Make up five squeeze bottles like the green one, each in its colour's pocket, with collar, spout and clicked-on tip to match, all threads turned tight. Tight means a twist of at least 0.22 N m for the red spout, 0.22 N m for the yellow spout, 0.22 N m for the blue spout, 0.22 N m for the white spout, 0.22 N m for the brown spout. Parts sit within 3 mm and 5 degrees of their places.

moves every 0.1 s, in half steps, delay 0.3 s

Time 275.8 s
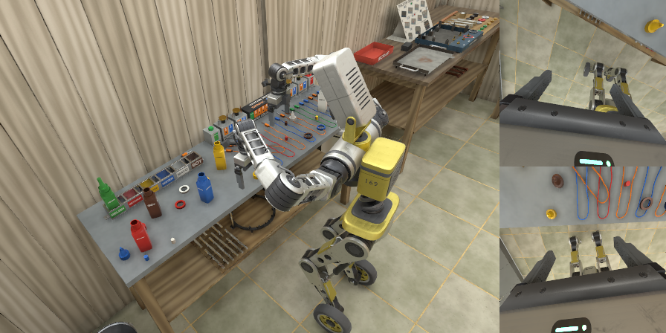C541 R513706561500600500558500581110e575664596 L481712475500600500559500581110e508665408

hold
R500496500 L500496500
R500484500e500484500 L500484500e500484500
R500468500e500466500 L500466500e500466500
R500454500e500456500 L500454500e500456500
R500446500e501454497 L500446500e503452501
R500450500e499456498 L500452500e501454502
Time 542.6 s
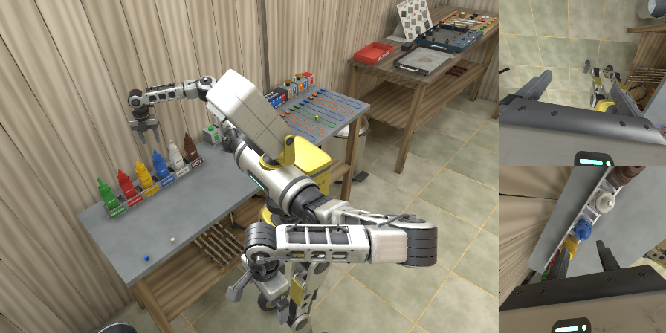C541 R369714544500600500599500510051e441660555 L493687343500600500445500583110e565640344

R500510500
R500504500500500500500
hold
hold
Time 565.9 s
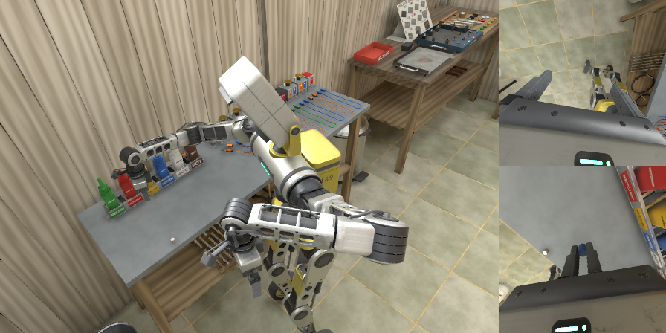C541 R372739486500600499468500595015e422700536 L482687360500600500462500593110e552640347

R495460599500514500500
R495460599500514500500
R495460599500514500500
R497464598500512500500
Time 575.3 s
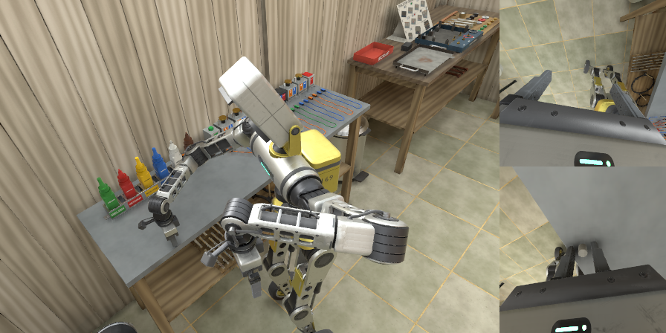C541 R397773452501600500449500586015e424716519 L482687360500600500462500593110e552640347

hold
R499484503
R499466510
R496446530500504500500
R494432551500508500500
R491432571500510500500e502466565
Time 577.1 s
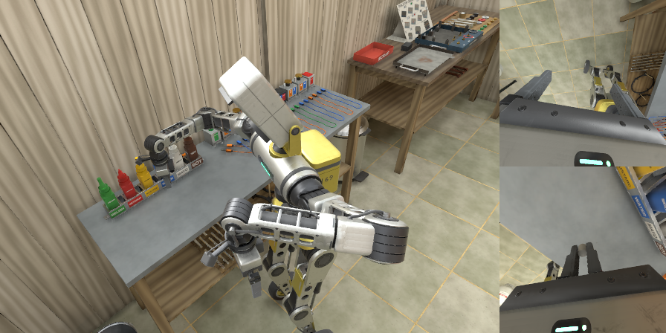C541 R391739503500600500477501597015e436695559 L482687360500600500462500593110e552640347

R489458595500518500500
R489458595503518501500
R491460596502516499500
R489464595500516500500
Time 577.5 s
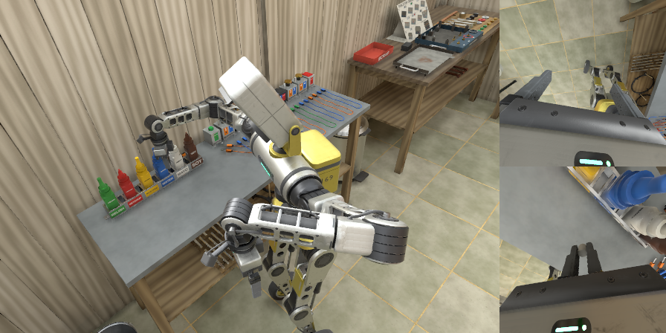C541 R388729526501600500493500600015e446687569 L482687360500600500462500593110e552640347

R488468591500514500500
R491478578503512501500
R494488563503508501500
R495500541
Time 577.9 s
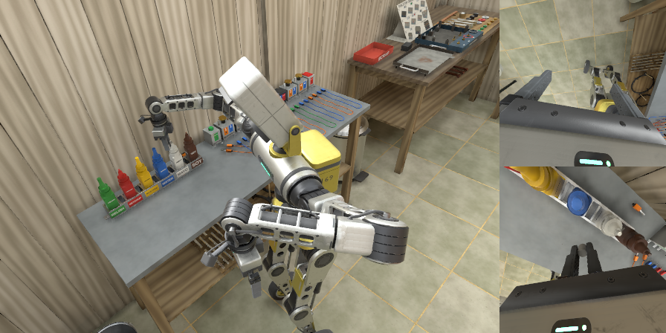C541 R386721544501600500504500600015e450683572 L482687360500600500462500593110e552640347

R496506523500502500500
R499508510
hold
hold
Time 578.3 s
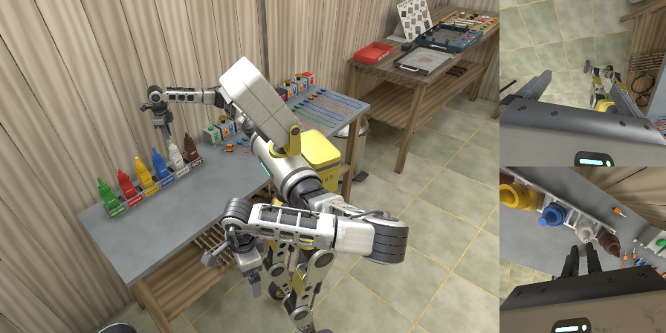C541 R385718558500600500510500599015e453682574 L482687360500600500462500593110e552640347

hold
hold
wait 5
R502508499
R504516500
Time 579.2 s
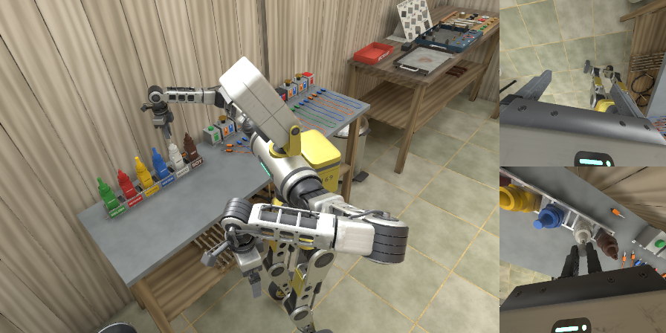C541 R385719559501600500511500599015e453682574 L482687360500600500462500593110e552640347

R504518500
R503514501498500501500
R500508500
hold
hold
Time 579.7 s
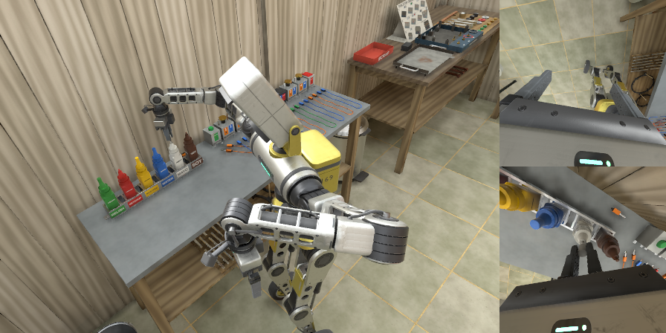C541 R385722559500600500511500599015e455681575 L482687360500600500462500593110e552640347

R500502500
R500504500
R500508500
R500512500
R500516500
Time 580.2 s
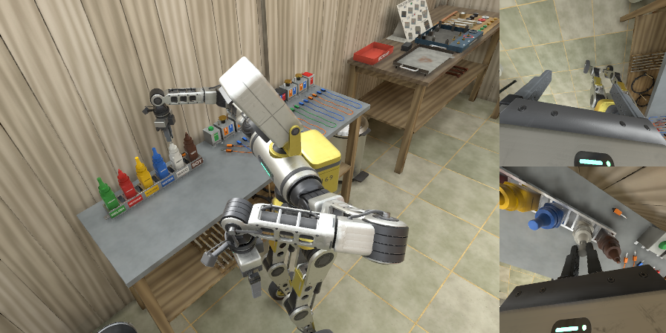C541 R385723559500600500511500599015e455681575 L482687360500600500462500593110e552640347

R500522500
R501530502
R501532502
R501532502
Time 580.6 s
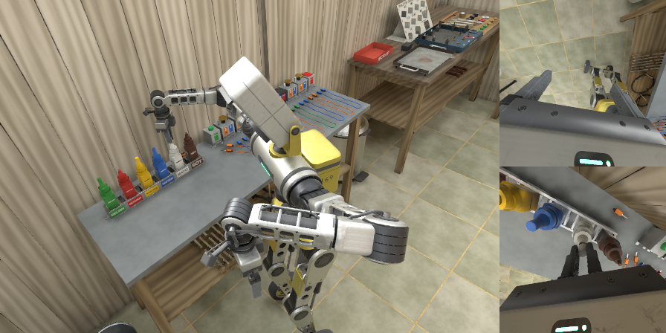C541 R385725559500600499511501599015e455681575 L482687360500600500462500593110e552640347

hold
hold
hold
R501512502
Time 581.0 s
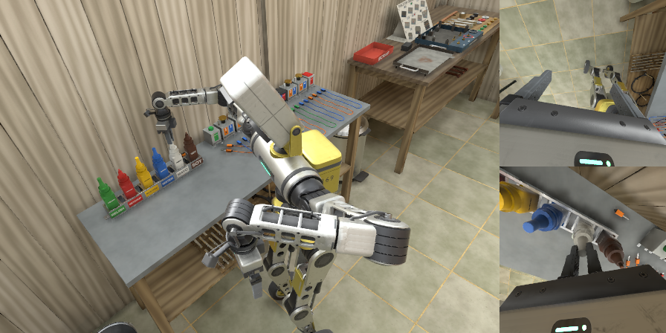C541 R385727559498600499511501599015e456680575 L482688359500600500462500593110e552640347

R501502502501500497517
R500498500
R500498500
hold
hold
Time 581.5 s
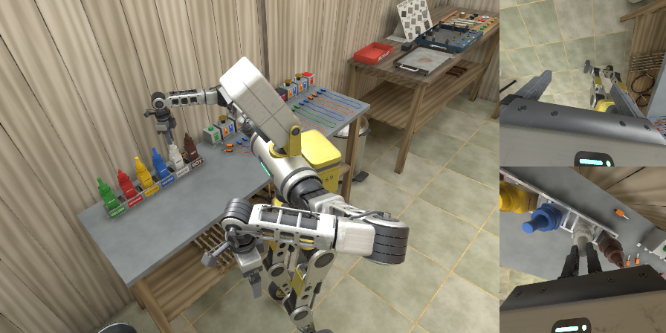C541 R385727559500600500511501599024e456681575 L482688360500600500462500593110e552640347

hold
R500486500
R500468500
R500452500
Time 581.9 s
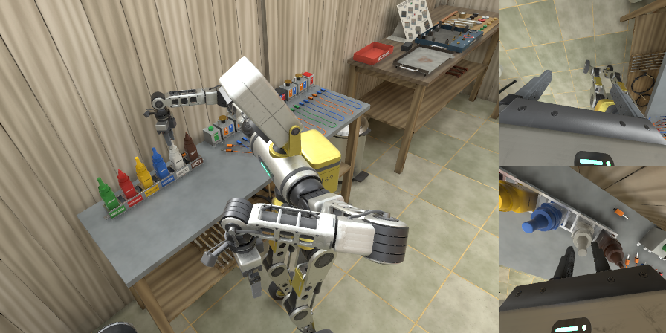C541 R385727559500600500511500599032e456681575 L482687360500600500462500593110e552640347

R500448500
R500458500
R499474498
R500488500
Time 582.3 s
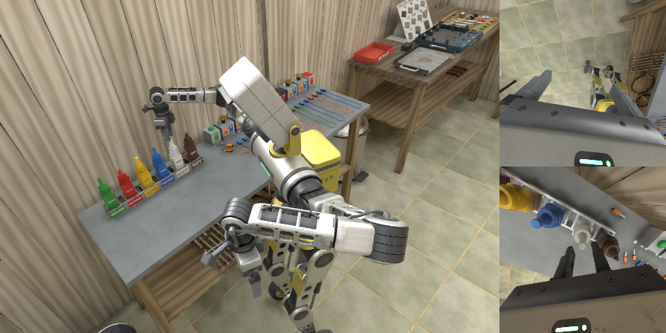C541 R385719559500600500511500599032e455681575 L482687360500600500462500593110e552640347

hold
hold
hold
B500500497
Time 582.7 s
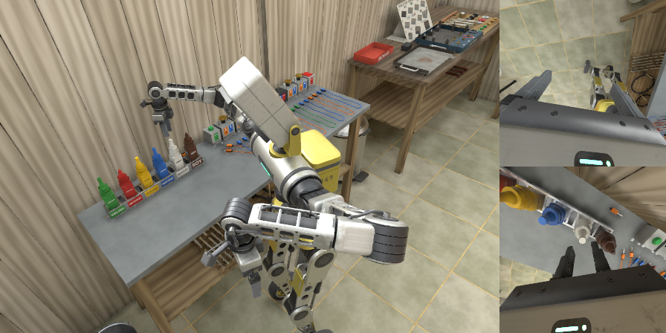C541 R385714559500600500511500599032e453681574 L482687360500600500462500593110e552640347

B500500488
B500500476
L498500501 B500500464
R501500502 B499500452
R501500502 B499500442
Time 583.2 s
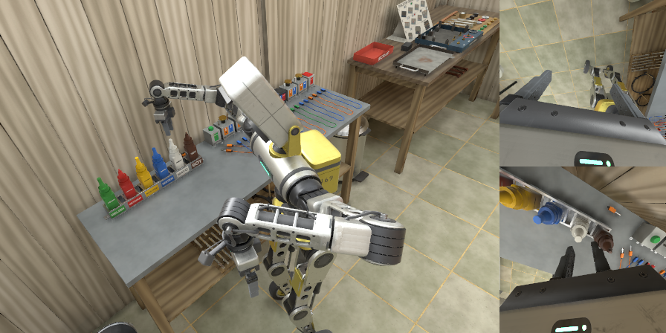C541 R389714564500600500514500599032e457681576 L478687361500600500465500594110e548640346

R502500504 B500500434
L498500501 B501500429
L498500501 B500500425
B500500423
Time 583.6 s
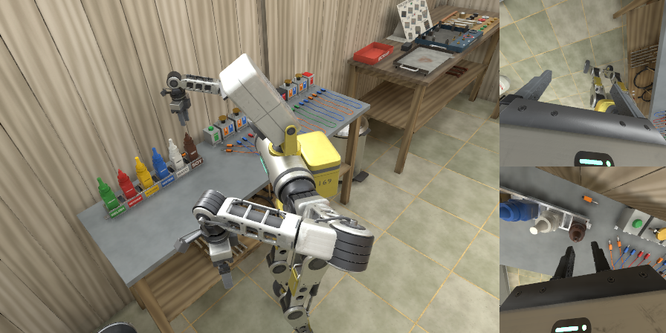C541 R405714582500600500528500596032e471681583 L465687368500600500479500598110e535640344

R503500501 B500500424
B500500427
B500500432
B500500439
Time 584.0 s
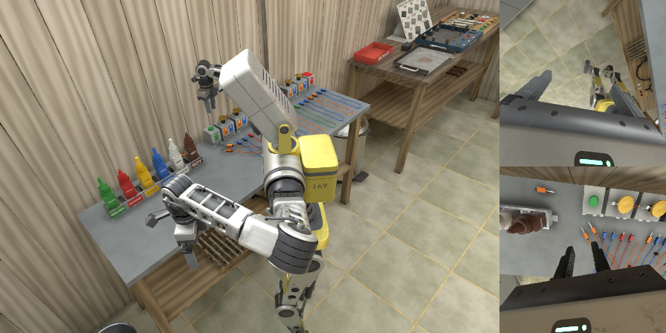C541 R435714605500600500549500587032e499681591 L445687384500600500501500600110e508640344

B500500448
R497500499 B500500459
B500500471
B500500483
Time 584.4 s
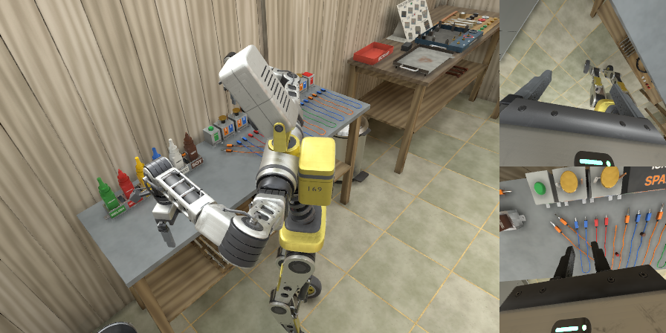C541 R465714620500600500565500576032e526681593 L431687401500600500521500598110e484640349

R496498497 L501500497
hold
hold
hold
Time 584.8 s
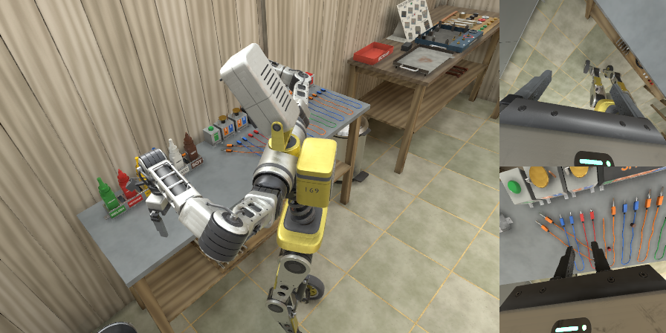C541 R477714623500600500571501571032e538681592 L426687408500600500529500596110e474640353

hold
R509494504500500500504
R522492511500502500500
R543512524500510500500
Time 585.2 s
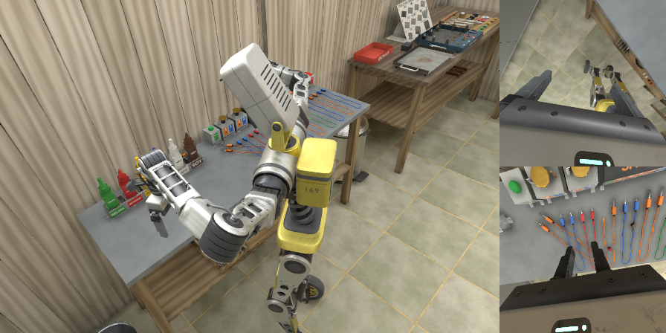C541 R476714623500600500571500571032e538681592 L427687407500600500528500596110e474640353

R562540534500520500500
R571558538500526500500
R571564538500530500500
R568566536500534500500
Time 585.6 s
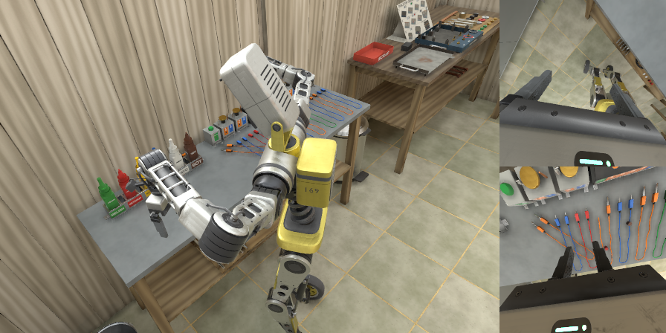C541 R485717628500600500576500565036e545678591 L427687407500600500528500596110e474640353

R566568537500536500500
R563568536500536500500
R562568534502536499500
R562568534502536499500
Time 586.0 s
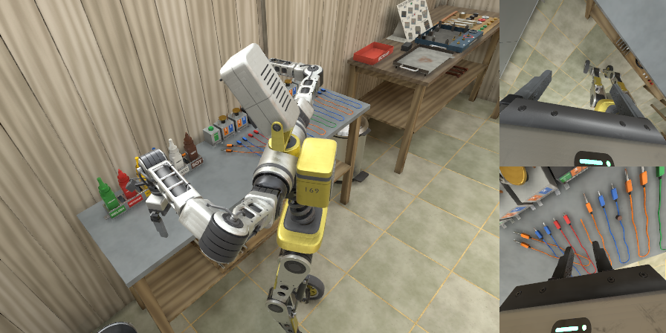C541 R500732636500600500589500545036e553672587 L427687407500600500528500596110e474640353

R562570534500534500500
R561572533500532500500
R556570531500530500500
R544560526500524500500
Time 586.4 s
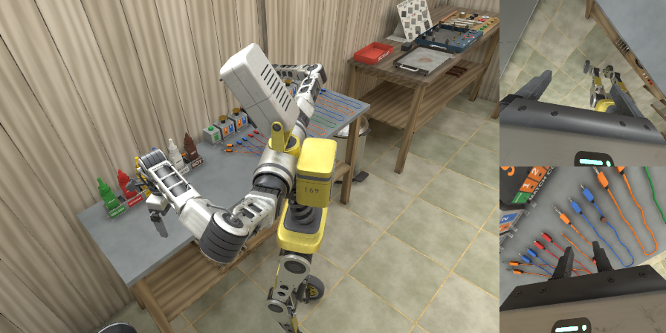C541 R512745642500600500597500523036e554671587 L427687407500600500528500596110e474640353

R533550518502516499500
R521536509502508499500
R510524506
hold
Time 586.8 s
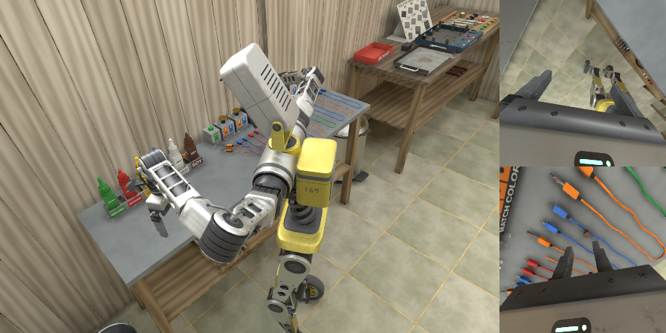C541 R523759648500600500600500503036e551675588 L427687407500600500528500596110e474640353

R500504500
hold
hold
hold
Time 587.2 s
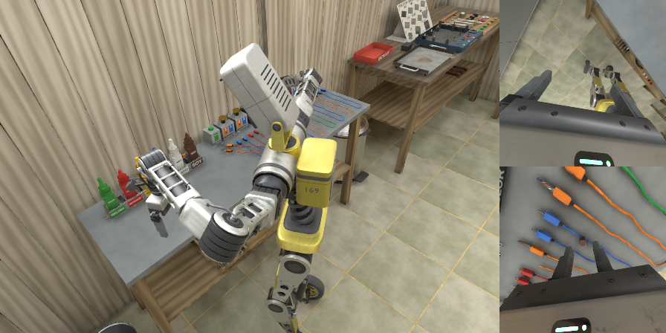C541 R525763649500600500600500501036e550677589 L427687407500600500528500596110e474640353

hold
hold
R497498499
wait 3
R500514500
R500528500
R498540501
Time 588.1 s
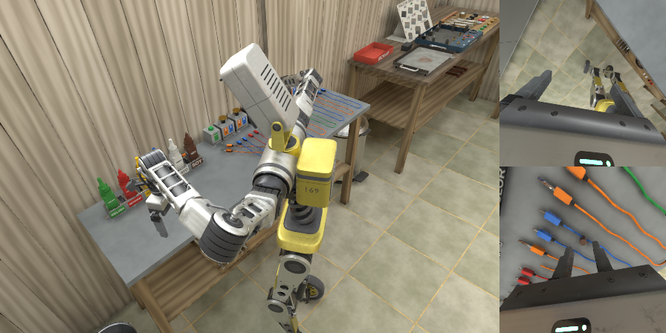C541 R524763649500600500600500501036e550677589 L427687407500600500528500596110e474640353

R500544500
R499534498498500501500
R500522500
R500510500
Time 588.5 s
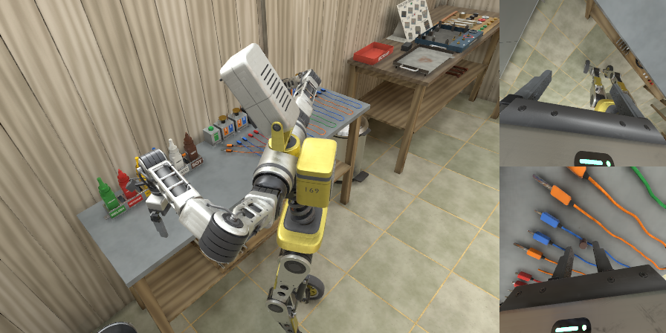C541 R524768649500600500600500501036e548679590 L427687407500600500528500596110e474640353

hold
hold
hold
R500500500500500500464
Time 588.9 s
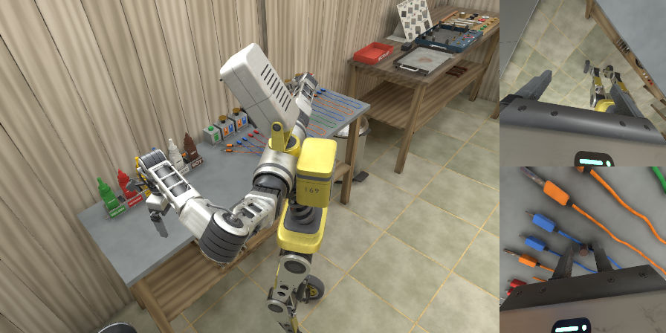C541 R524774649500600499600500501036e545682591 L427687407500600500528500596110e474640353

hold
hold
hold
hold
hold
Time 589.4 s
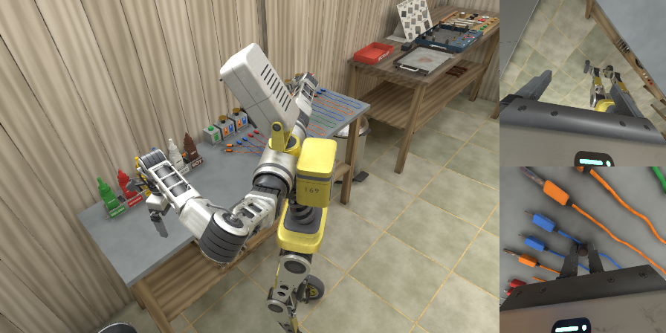C541 R524773649500600499600500501015e545682591 L427687407500600500528500596110e474640353

R497484499
R491468496
R472448483500498500500
R451438470500494500500
R435436460500490500500
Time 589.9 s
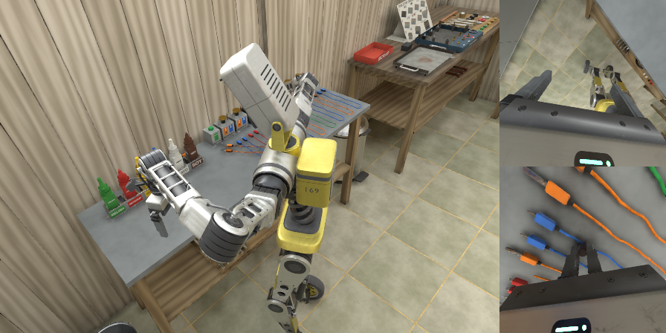C541 R523770649500600500600500501015e547680590 L427687407500600500528500596110e474640353

R425446455500486500500
R418454451500486500500
R417460450500486500500
R417464448498484501500
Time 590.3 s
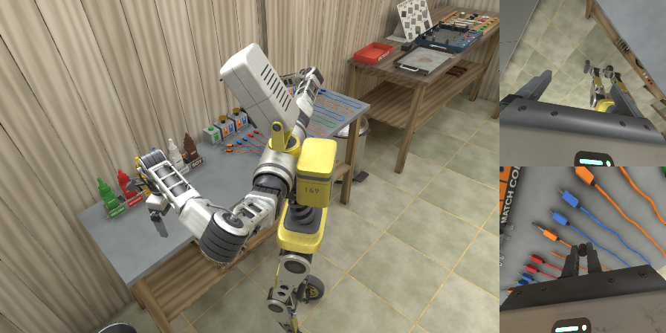C541 R510757641500600500600500508015e551674588 L427687407500600500528500596110e474640353

R415466449498484501500
R415468449500484500500
R415468449500482500500
R415468449498482501500
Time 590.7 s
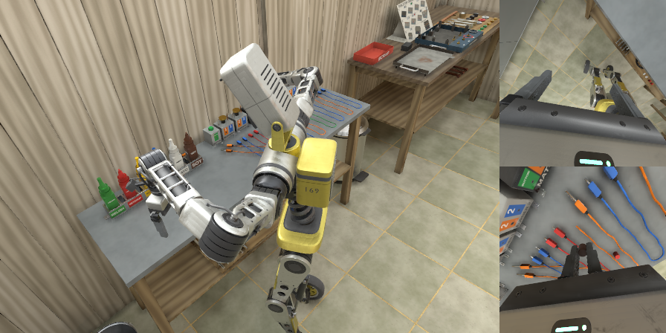C541 R492749630500600500598500519015e549676589 L427687407500600500528500596110e474640353

R415468449498482501500
R415468449500482500500
R415468449500482500500
R415468449500482500500e430524506
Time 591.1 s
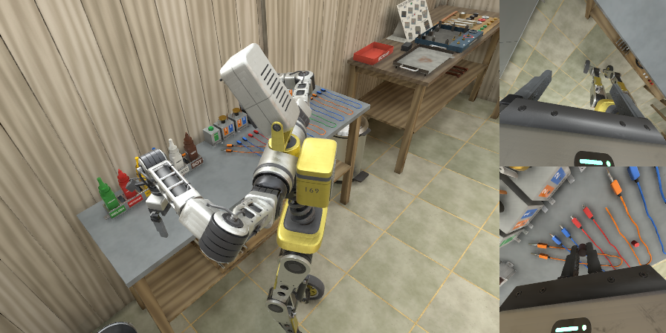C541 R474742619499600499595501532015e541682592 L427687407500600500528500596110e474640353

R415468449500482500500
R415468449500482500500
R416470446500482500500
R415468449500482500500
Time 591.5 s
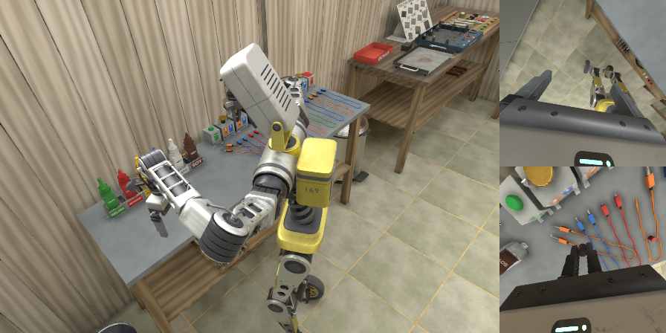C541 R455735608500600500590500544015e526688593 L427687407500600500528500596110e474640353

R415466449500482500500
R415468449500484500500
R415468449501484502500
R415468449501484502500
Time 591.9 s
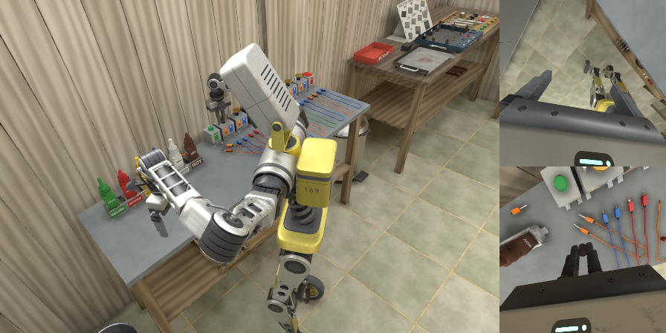C541 R437728597500600500583500556015e507690590 L427687407500600500528500596110e474640353

R415470449500484500500
R415474449500486500500
R418478451501488502500
R431486458501490502500
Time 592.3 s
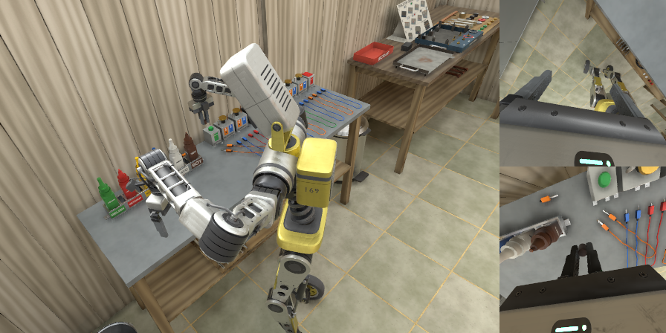C541 R419721586500600500576500565015e487688582 L427687407500600500528500596110e474640353

R445494466500492500500
R463502479
R480508488
R494508497
